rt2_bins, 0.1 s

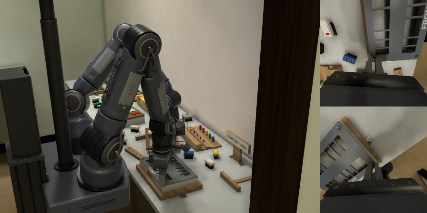R 275 -184 824, -1 0 -100, -56 -83 0, 7. L 404 19 823, 0 0 -100, -99 17 0, 7. Base. Camera -199 -1285 1576, 37 86 -36, 92 -40 -2

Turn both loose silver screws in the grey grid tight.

0 128 128 128 128 127 85 254 128 128 128 127 128 85 254 128 128 128
